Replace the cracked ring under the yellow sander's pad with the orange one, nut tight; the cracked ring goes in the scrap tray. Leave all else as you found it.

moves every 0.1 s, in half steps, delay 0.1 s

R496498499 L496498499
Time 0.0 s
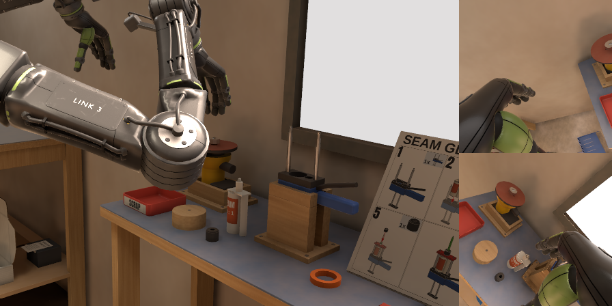C514 R482544512500600500549500587096t515488623i521606624m504606625r487607622l472604602e480544433 L416529587500600500450500413096t515512623i521394624m504394625r487393622l472396602e329501571

hold
Ri501500500r500489501l500498501
Ri502500500m501500500r500458494l502476507
Rm502500500r502436467l506446496
Rm502500500r503448447l507438468
Ri501500500r502477454l504461454
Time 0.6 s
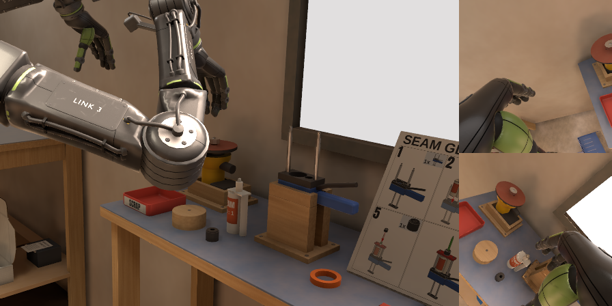C514 R482544512499600500549500587096t515488623i523605624m505606625r488564615l474579609e480544433 L416529587500600500450499413096t515512623i521394624m504394625r487393622l472396602e329501571

Rr501496475l502488462
Rr500500493
Rt500501500i500499500m500499500r500499497l501500495
R505506489500504500500t500512501i500487501m500488500r500500498l500500498e499492477
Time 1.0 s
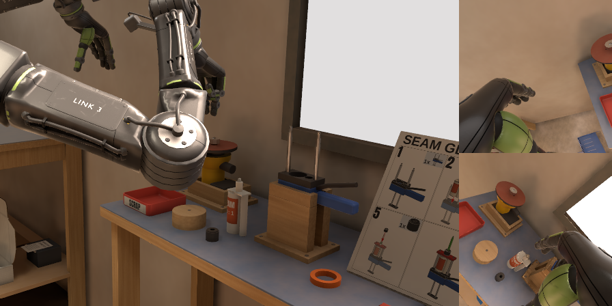C514 R482544512499600500549500587096t515488623i524605624m506606625r490540568l479539562e480544433 L416529587500600500450499413096t515512623i521394624m504394625r487393622l472396602e329501571

R514522475500510500500i500492501e495488452
R524536459500514498500t500507501i500494501m500489500l500500499e486496429
R531550448500518498500t500504500i500497500e476520430
R537558441500522500500t500511501i500493500m500496500r500500499l501500499e465542438
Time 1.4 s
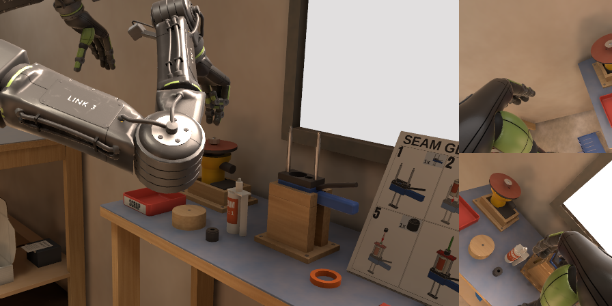C514 R486549507500600500554500584082t515499624i524596626m506595625r490540566l478539560e478543423 L416529587500600499450499413096t515512623i521394624m504394625r487393622l472396602e329501571

R540564438500524500500t500503500i500497500m500499500r500501500e457556449
R542564438498524500500t500511501i500496501m500494500r500500499
R542566436498524500500t500496500i500501500m500501500r500500501
R544566437498526500500
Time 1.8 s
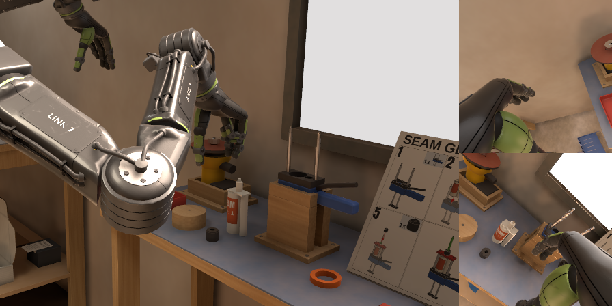C514 R495563494499600501568500573071t515505625i524591626m506591625r490540566l479539559e469554411 L416529587500600500450500413096t515512623i521394624m504394625r487393622l472396602e329501571

R548566437499526498500t500494499i500502499
R554566445499526498500
R564566456498528500500
R573560470500528500500
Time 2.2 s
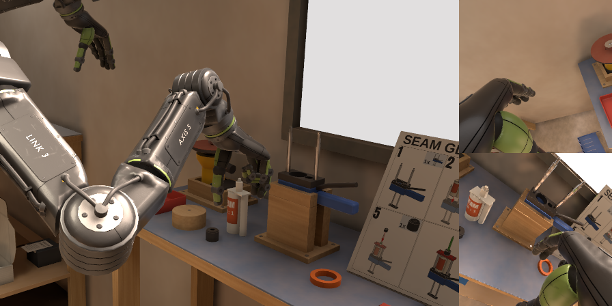C514 R507578480500600500582500558076t515502625i524592625m506592625r490540566l479539559e458564405 L416529587500600500450499413096t515512623i521394624m504394625r487393622l472396602e329501571

R578556484500528500500
R583550495499528498500
R589544505499528498500
R587540513500526498500
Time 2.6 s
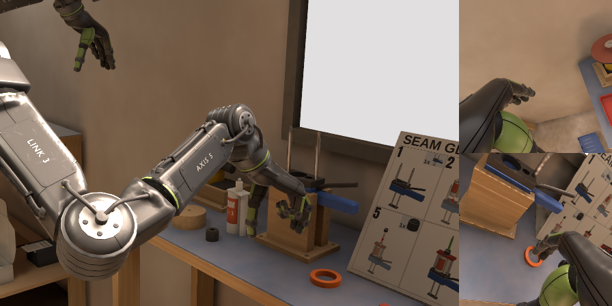C514 R524591476499600500592501539076t515501624i524592625m506593625r490540566l479539559e459566408 L416529587500600500450500413096t515512623i521394624m504394625r487393622l472396602e329501571

R585536516500524498500
R573528513500520498500
R557520512501516496500
R533512508501510496500
